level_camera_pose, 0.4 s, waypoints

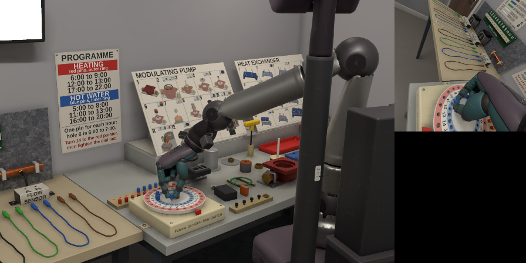R -60 500 1130, -1 100 1, -100 -1 0, 0, tips 15 37 124, 16 56 126, 6 45 63, -10 42 56, -22 41 51. Base. Camera 585, 0 28 96, 100 -1 0
R485625532499600501400499500000t500500500i500500500m500500500r500500500l500500500 B500500500

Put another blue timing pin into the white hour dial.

R485627532499600500400499499000t502511496i502488496
